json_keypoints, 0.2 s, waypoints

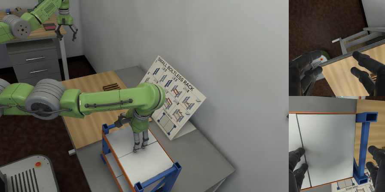R 538 -414 240, 0 26 -97, 0 97 26, 123, tips 18 -70 146, 18 69 147, -18 70 147, -18 -70 147. L 521 418 250, 0 0 -100, 92 -40 0, 59, tips 18 38 147, 18 -38 147, -18 -38 147, -18 38 146. Base. Camera 251 -826 872, 46 60 -65, 85 -51 13
{"right": {"points": [538.3, -444.7, 355.9, 538.1, -483.3, 221.5, 537.9, -344.6, 258.3], "thumb": [18.4, -70.0, 146.5], "index": [18.4, 69.5, 147.0], "middle": [-18.4, 69.6, 147.1], "ring": [-18.4, -69.8, 146.9]}, "left": {"points": [520.2, 418.4, 369.5, 556.9, 402.1, 249.7, 484.2, 434.0, 249.4], "thumb": [18.5, 37.8, 146.5], "index": [18.4, -37.6, 146.5], "middle": [-18.4, -37.7, 146.6], "ring": [-18.4, 37.6, 146.5]}, "base": [0.0, 0.0, 0.000]}

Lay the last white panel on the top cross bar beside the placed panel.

{"right": {"points": [538.7, -447.2, 362.2, 538.5, -487.8, 227.7, 538.4, -346.4, 264.3], "thumb": [18.4, -73.0, 146.5], "index": [18.4, 72.5, 146.0], "middle": [-18.4, 72.7, 146.1], "ring": [-18.4, -72.8, 145.9]}, "left": {"points": [519.5, 418.5, 369.0, 556.5, 401.6, 249.4, 484.2, 434.0, 248.7], "thumb": [18.5, 37.3, 146.2], "index": [18.4, -37.3, 146.5], "middle": [-18.4, -37.3, 146.5], "ring": [-18.4, 37.6, 146.1]}, "base": [-0.3, -0.4, -0.001]}
